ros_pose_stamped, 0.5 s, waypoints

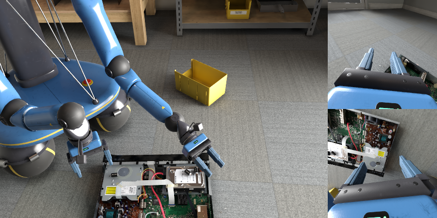R 490 -48 253, 8 4 -100, -28 -96 -6, 94. L 714 285 175, 95 0 -32, -2 -100 -5, 48. Camera 1134 -207 1032, -61 43 -67, 62 78 -6
right_pose: {position: {x: 0.4901, y: -0.0477, z: 0.2534}, orientation: {x: -0.989, y: 0.140, z: -0.036, w: 0.025}}
right_gripper: {position: 0.0940}
left_pose: {position: {x: 0.7140, y: 0.2845, z: 0.1746}, orientation: {x: -0.811, y: 0.025, z: -0.585, w: 0.016}}
left_gripper: {position: 0.0483}

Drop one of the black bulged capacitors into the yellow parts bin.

right_pose: {position: {x: 0.4900, y: -0.0475, z: 0.2533}, orientation: {x: -0.989, y: 0.140, z: -0.036, w: 0.025}}
left_pose: {position: {x: 0.7007, y: 0.2959, z: 0.1772}, orientation: {x: -0.798, y: -0.142, z: -0.579, w: 0.088}}
